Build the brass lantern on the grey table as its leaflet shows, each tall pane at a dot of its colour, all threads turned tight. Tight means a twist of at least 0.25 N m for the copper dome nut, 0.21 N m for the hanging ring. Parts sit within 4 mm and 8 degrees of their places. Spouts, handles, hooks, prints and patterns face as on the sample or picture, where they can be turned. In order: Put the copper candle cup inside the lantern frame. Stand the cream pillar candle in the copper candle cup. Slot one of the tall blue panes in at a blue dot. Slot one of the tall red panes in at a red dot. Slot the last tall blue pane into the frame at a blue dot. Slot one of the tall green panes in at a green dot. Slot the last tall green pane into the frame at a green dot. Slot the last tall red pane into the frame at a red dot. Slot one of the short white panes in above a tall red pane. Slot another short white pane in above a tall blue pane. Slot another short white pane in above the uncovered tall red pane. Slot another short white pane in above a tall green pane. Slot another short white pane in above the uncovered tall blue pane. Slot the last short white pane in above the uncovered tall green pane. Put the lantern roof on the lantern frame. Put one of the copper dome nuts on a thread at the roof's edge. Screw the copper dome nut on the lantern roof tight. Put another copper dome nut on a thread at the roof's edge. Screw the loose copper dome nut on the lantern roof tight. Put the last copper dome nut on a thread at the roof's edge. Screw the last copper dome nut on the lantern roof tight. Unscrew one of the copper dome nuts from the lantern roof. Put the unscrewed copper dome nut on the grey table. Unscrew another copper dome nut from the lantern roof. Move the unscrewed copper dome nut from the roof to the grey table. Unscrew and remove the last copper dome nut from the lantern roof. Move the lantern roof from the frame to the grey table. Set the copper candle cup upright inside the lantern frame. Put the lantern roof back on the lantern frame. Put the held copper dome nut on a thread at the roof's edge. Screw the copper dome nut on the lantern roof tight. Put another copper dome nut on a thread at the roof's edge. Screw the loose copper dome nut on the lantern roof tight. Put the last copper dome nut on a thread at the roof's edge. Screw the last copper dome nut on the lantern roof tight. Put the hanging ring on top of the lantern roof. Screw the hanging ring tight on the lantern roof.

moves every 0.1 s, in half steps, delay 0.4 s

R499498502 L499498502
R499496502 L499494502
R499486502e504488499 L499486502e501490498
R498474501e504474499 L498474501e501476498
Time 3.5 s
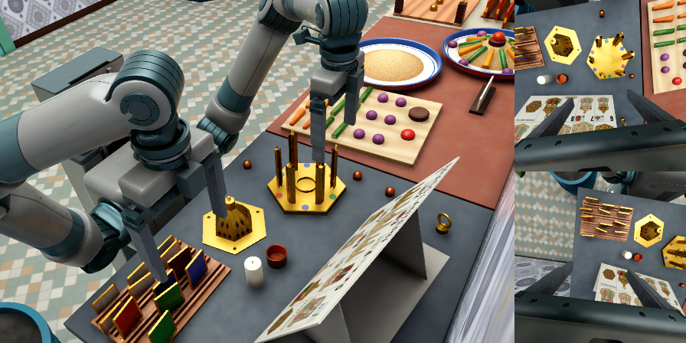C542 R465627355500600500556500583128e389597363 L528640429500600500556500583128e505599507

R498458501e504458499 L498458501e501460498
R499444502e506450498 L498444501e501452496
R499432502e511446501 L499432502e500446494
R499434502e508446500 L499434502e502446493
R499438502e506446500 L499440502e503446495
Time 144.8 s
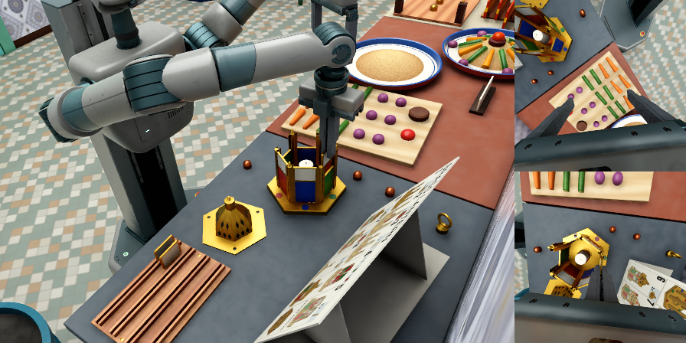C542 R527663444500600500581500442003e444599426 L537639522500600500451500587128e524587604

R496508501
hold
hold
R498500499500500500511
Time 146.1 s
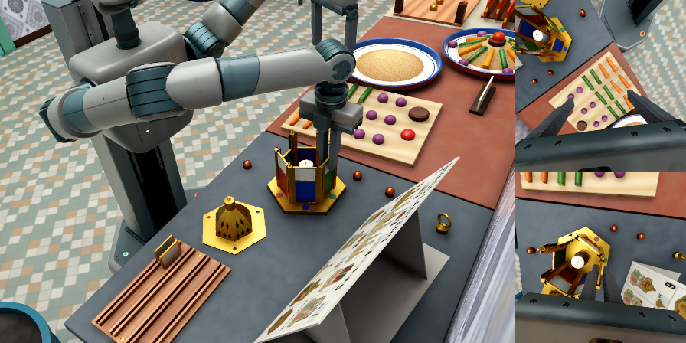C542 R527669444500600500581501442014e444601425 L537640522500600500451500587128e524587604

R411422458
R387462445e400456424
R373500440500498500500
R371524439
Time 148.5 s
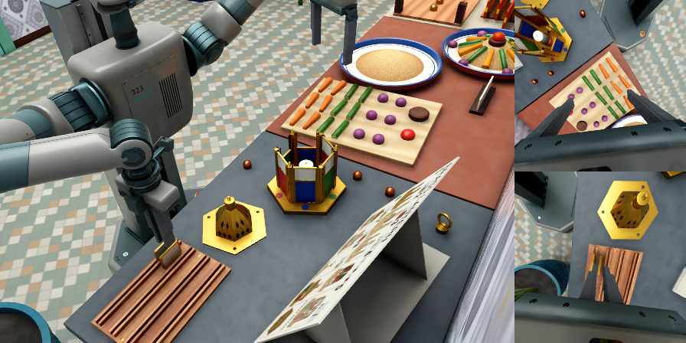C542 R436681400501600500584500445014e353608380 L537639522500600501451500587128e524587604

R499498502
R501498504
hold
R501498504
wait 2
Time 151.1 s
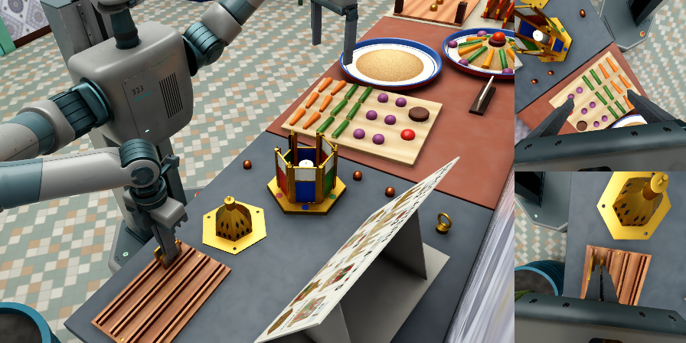C542 R436691400500600500584500445003e354613378 L537639522500600500451500587128e524587604

R531376531499502502500e539432527
R550396546499516502500e563424532
R569416560501530502500e581422535
R583442572500540500500e596430539
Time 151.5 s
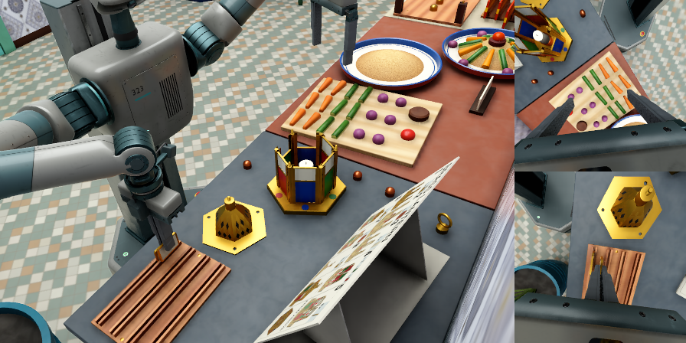C542 R436681400500600500584500445003e353609380 L537639522500600501451500587128e524587604

R594458582500544500500e608436542
R600472588499544498500e614442549
R603478592499542498500e617446552
R605482591499542498500e616452559
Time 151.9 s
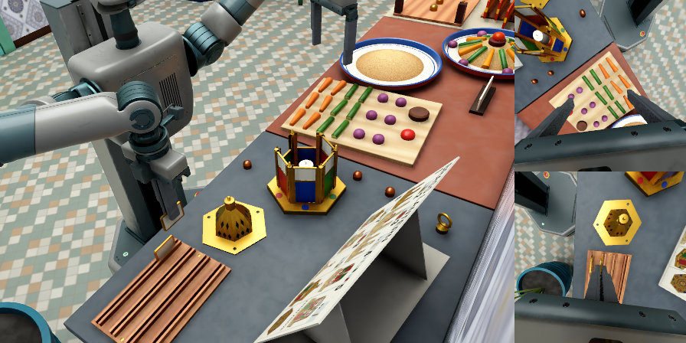C542 R443663406499600500579501439003e361597385 L537639522500600501451500587128e524587604

R605482591499542498500e615458563
R605482591501542498500e615464569
R605482591501540498500e612468574
R604482589501540498500e610472579
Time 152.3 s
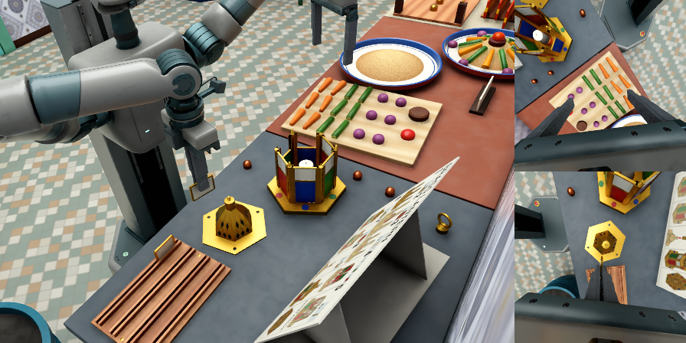C542 R462657422499600500560500420003e384584395 L537639522500600501451500587128e524587604

R602482590499540498500
R602482590499540498500
R602482590499542498500
R602484590501542498500
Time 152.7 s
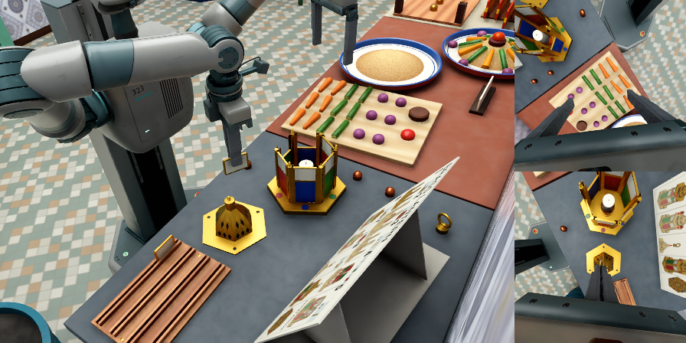C542 R477655435499600500542500409003e399579404 L537640522500600501451500587128e524587604

R602486588499542498500e597502600
R594492582499540498500e590508597
R580500571499538498500e579514588
R561512554499526498500e561520562
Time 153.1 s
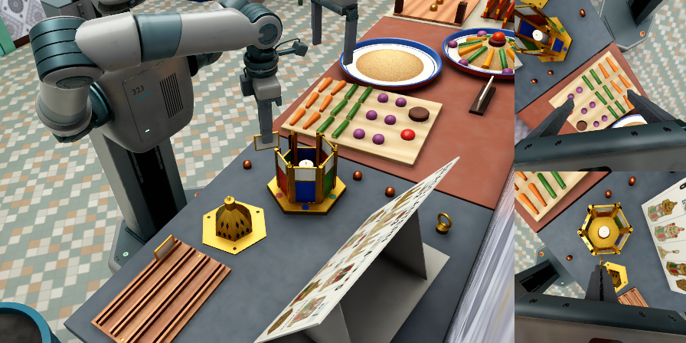C542 R495652450499600500519500402003e416576419 L537640522500600500451500587128e524587604

R541520536e544522539
R522518519
hold
hold
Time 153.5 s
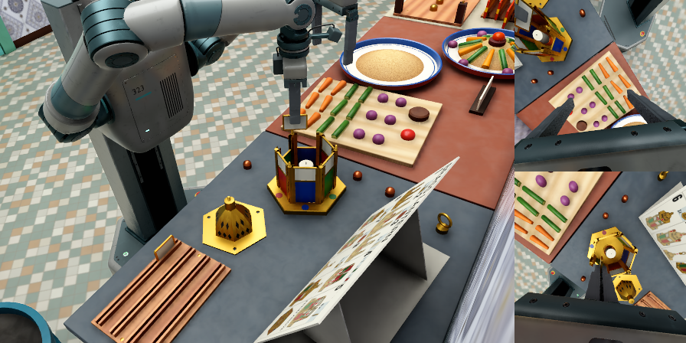C542 R511650464499600500496500400003e431576435 L537640522500600500451500587128e524587604

hold
R496498501
hold
R496498499
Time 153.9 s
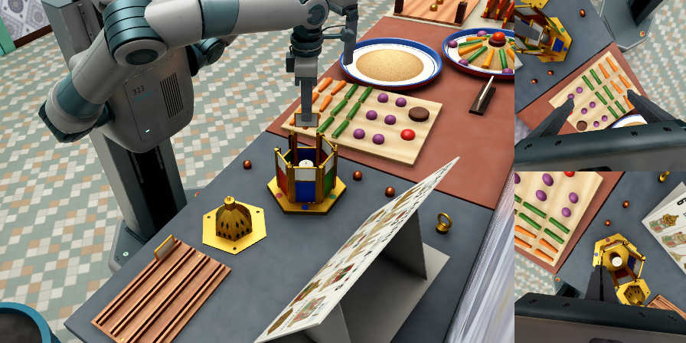C542 R517653468499600500490500401003e437579440 L537640522500600500451500587128e524587604

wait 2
R496510499
R494522500
R494534500
R496536499
R498538499
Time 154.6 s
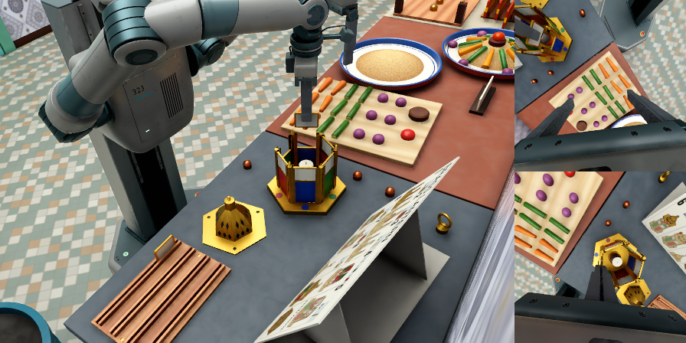C542 R517654468500600500490500400003e436579440 L537639522500600500451500587128e524587604

R498540499
R496544499
R496544499
R496538501501500498500
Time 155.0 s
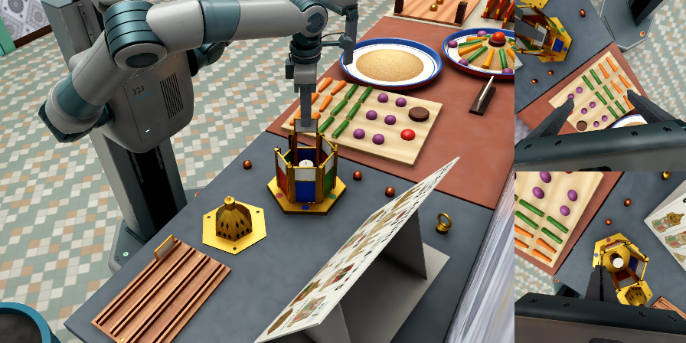C542 R516659468500600500490500400003e437581438 L537640522500600500451500587128e524587604

R496530501
hold
R496508499
hold
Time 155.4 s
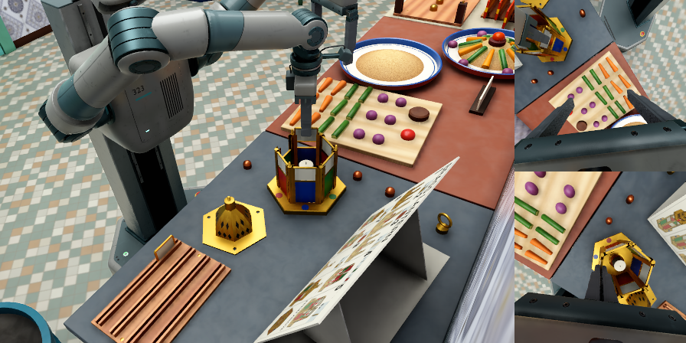C542 R516666468500600500490500400003e438582437 L537640522500600500451500587128e524587604

hold
hold
R496498501500500500511
hold
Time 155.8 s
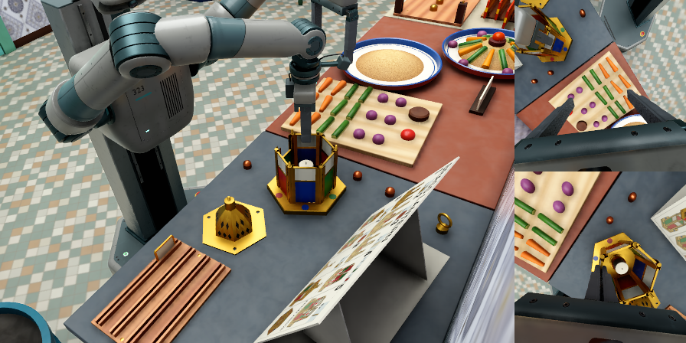C542 R516670468501600501490501401003e439584436 L537640522500600500451500587128e524587604

hold
hold
R498488499
R498468499
R497436497e492480515
